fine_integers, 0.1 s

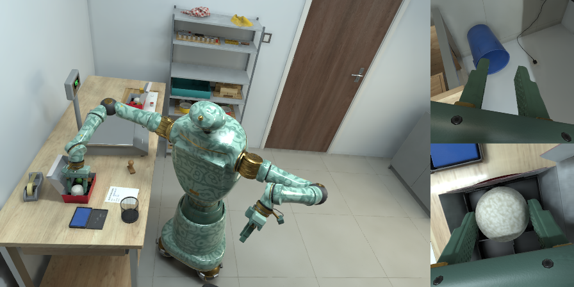R 516 -452 55, 27 18 -95, 52 -85 -1, 59. L 432 358 233, 51 -21 -83, 85 22 47, 31. Base. Camera 1126 442 1157, -74 -29 -60, -46 87 15
51613,-45217,5459,-28921,-8126,-4788,5871,43218,35811,23278,16564,19689,2431,3117,0,0,0

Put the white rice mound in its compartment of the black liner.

51649,-45220,3107,-28925,-8129,-4832,5779,43199,35800,23299,16564,19684,2434,3117,-1,-2,0
